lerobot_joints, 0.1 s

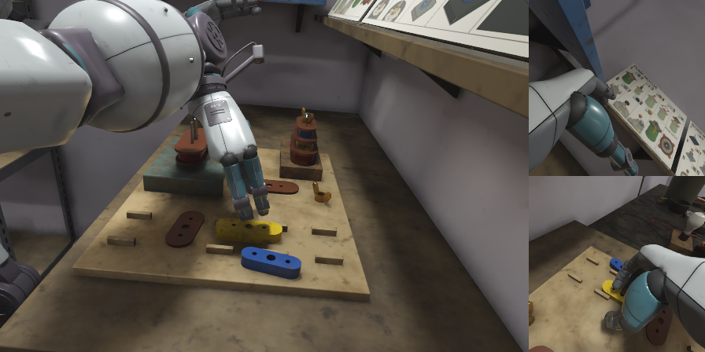R joints 68 23 -82 104 26 -115 156, 629 -22 70, 31 12 -94, 21 -98 -6, 45, tips 21 25 153, 30 91 154, 6 90 154. L joints -18 39 16 126 64 11 54, 534 388 321, 73 -68 8, -62 -71 -34, 119, tips 21 13 152, 30 -130 154, 6 -130 154. Torso joints 540. Camera 651 -528 350, -1 90 -43, 100 5 7
{"right_j1.pos": 67.5, "right_j2.pos": 23.1, "right_j3.pos": -82.4, "right_j4.pos": 104.2, "right_j5.pos": 25.9, "right_j6.pos": -114.6, "right_j7.pos": 156.0, "right_grip.pos": 38, "right_thumb_x.pos": 21.2, "right_thumb_y.pos": 24.7, "right_thumb_z.pos": 153.4, "right_index_x.pos": 30.2, "right_index_y.pos": 90.8, "right_index_z.pos": 154.5, "right_middle_x.pos": 5.6, "right_middle_y.pos": 89.5, "right_middle_z.pos": 154.0, "left_j1.pos": -17.9, "left_j2.pos": 39.3, "left_j3.pos": 16.3, "left_j4.pos": 125.5, "left_j5.pos": 63.7, "left_j6.pos": 10.6, "left_j7.pos": 53.9, "left_grip.pos": 100, "left_thumb_x.pos": 21.4, "left_thumb_y.pos": 13.5, "left_thumb_z.pos": 151.9, "left_index_x.pos": 29.9, "left_index_y.pos": -129.6, "left_index_z.pos": 153.6, "left_middle_x.pos": 5.8, "left_middle_y.pos": -130.1, "left_middle_z.pos": 154.5, "t1.pos": 540.4}

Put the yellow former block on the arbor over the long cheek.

{"right_j1.pos": 74.5, "right_j2.pos": 22.3, "right_j3.pos": -87.3, "right_j4.pos": 100.5, "right_j5.pos": 39.6, "right_j6.pos": -115.5, "right_j7.pos": 160.7, "right_grip.pos": 38, "right_thumb_x.pos": 21.3, "right_thumb_y.pos": 24.4, "right_thumb_z.pos": 153.4, "right_index_x.pos": 30.2, "right_index_y.pos": 90.9, "right_index_z.pos": 154.4, "right_middle_x.pos": 5.6, "right_middle_y.pos": 91.5, "right_middle_z.pos": 154.0, "left_j1.pos": -18.0, "left_j2.pos": 39.4, "left_j3.pos": 16.2, "left_j4.pos": 125.4, "left_j5.pos": 63.7, "left_j6.pos": 10.7, "left_j7.pos": 54.0, "left_grip.pos": 100, "left_thumb_x.pos": 21.4, "left_thumb_y.pos": 13.5, "left_thumb_z.pos": 151.9, "left_index_x.pos": 29.9, "left_index_y.pos": -129.5, "left_index_z.pos": 153.6, "left_middle_x.pos": 5.8, "left_middle_y.pos": -130.0, "left_middle_z.pos": 154.5, "t1.pos": 541.1}
